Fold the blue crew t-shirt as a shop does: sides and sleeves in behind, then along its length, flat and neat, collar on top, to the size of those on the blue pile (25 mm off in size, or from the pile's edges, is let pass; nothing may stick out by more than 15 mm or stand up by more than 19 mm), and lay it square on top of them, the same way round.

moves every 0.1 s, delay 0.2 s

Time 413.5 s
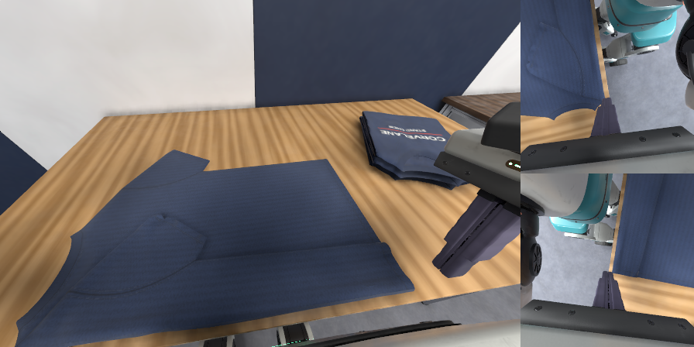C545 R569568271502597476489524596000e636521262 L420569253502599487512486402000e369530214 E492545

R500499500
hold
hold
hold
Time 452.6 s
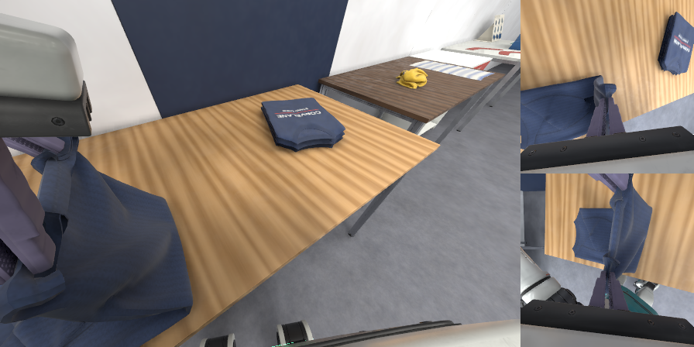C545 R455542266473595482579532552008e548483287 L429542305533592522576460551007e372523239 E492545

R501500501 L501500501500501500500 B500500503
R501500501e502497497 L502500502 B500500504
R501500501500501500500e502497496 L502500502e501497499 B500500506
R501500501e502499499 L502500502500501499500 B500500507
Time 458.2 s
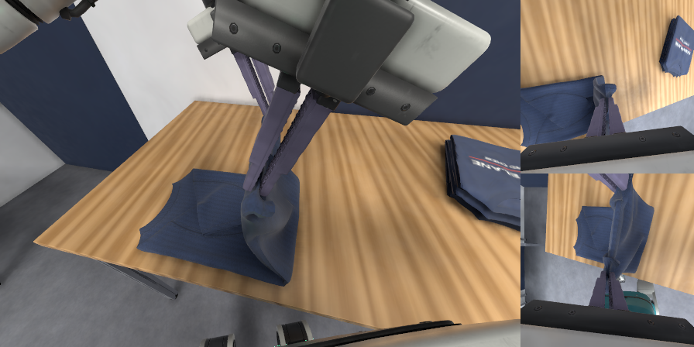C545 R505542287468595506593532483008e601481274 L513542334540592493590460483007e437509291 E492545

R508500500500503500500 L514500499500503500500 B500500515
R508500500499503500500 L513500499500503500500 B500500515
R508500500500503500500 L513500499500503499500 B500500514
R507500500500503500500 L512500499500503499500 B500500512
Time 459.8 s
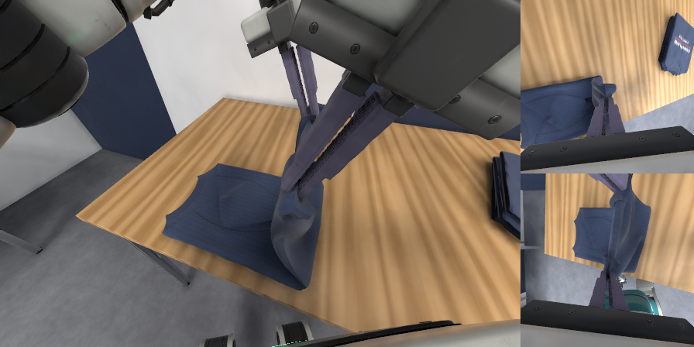C545 R515542287469595510589532469008e610484268 L531542332538592487587460470007e457508290 E492545

R502500500500501501500 L503500499500501500500
hold
L501500500
hold
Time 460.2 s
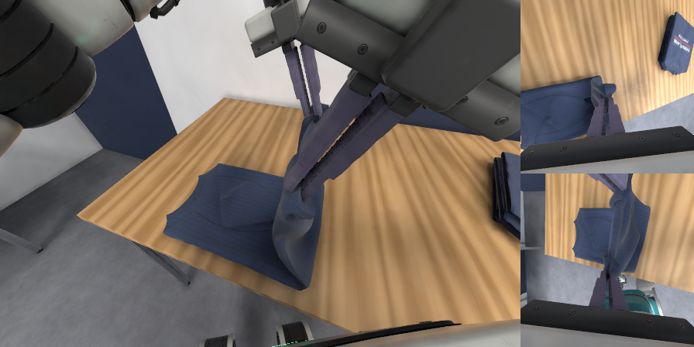C545 R516542287469594510589533468008e611485268 L532542332538592487586460469007e458508290 E492545

L500500500
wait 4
R496500501500500499500 L496500501
R492500503500500498500e488496509 L492500503
R489501504499500497500e485497513 L489501504
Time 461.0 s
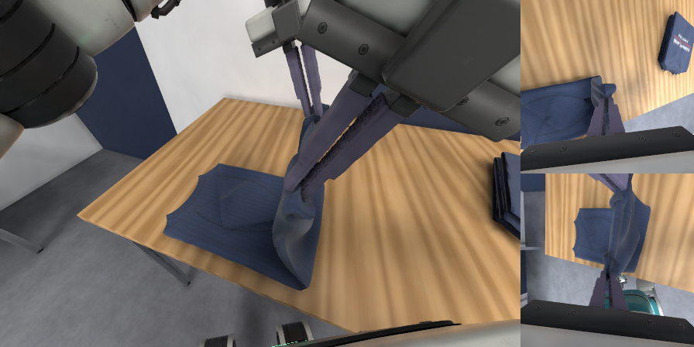C545 R516542287469594510589533468008e610484268 L532542332538592487586460469007e458508290 E492545

R489501504e484496512 L489501504
R487501504499500498500e482494510 L488501504500500501500
R486502505499500497500e479492509 L486502504
R484503506499500497500e477492508 L484503506500500501500
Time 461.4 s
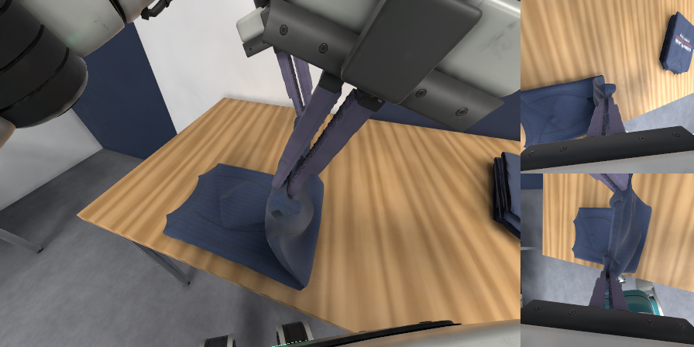C545 R511542289473596509590529468008e603482274 L527542333538592487586460469007e455509291 E492545

R483503506499500497500e475493508 L483503507501500501500
R482504506499500496500 L482504506501500501500
R481505506499501496500 L480505506500500501500
R480507507499501496500 L479507507500500502500
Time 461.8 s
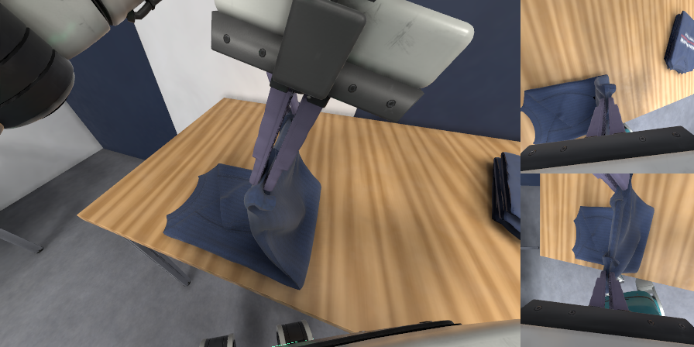C545 R504544291478597507592523468008e591479278 L520544336536592488587462469007e449509291 E492545

R479508508498500496500 L480508507
R478509508498500495500 L479509507501500501500
R478511507499500495500 L478511508501500502500
R478513507499500496500 L478513508
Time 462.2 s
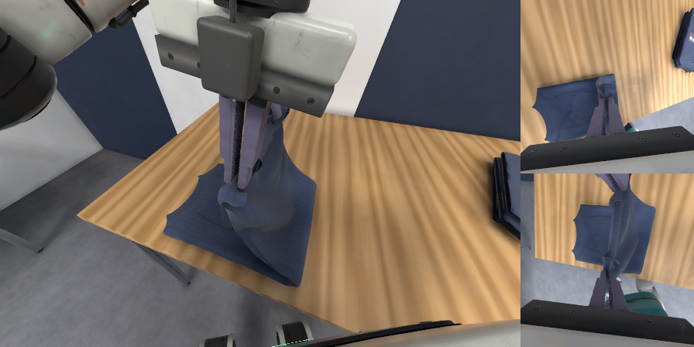C545 R495547295485599505593515467008e577478282 L511547339534593488588464469007e443511292 E492545

R479515508499500496500 L479515507500500501500
R481517508499500497500 L480517507500500501500
R482519506499500498500 L482519506
R483521505500500498500 L484521506
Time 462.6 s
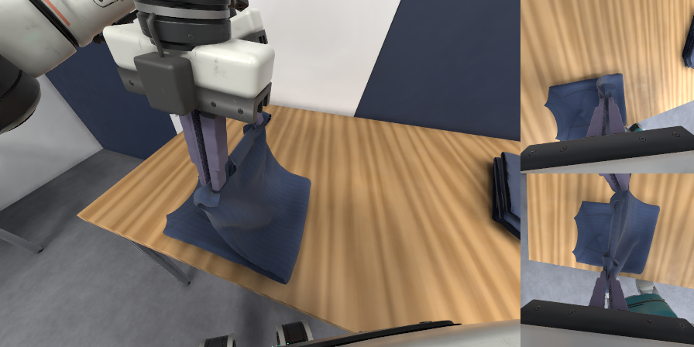C545 R485553298493600502594507466008e563480286 L501553343532594489589466469007e437514293 E492545

R484522505500500498500 L484522506
R486522505499500498500 L485522505501500501500
R487522505499500498500 L487523504
R488523504 L488523504
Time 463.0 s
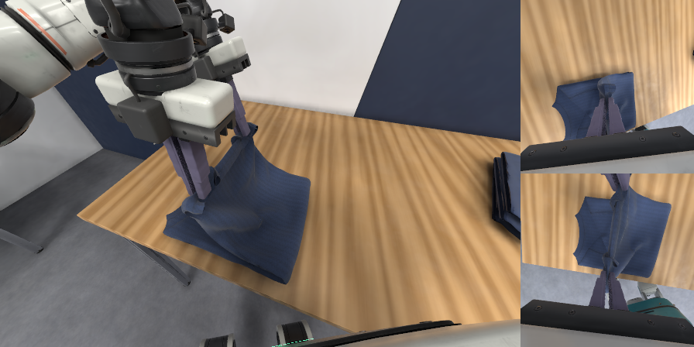C545 R478563300497600501594504466008e553484289 L494563345532594489589466468007e430520293 E492545

R488524504500500498500 L489523504
R490523504500500498500 L491522504500500501500
R492522503499500498500 L491522503
R493521503 L493522503
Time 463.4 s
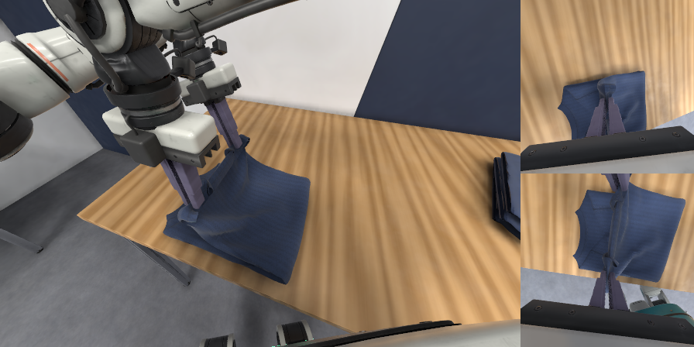C545 R473573302500600500594500467008e544489292 L489573347531595489589467468007e426525294 E492545

R494521502500500498500 L494521502
R495520502500500498500 L495520502
R495519501500500499500 L495519502500500501500
R497518501499500499500 L496518501
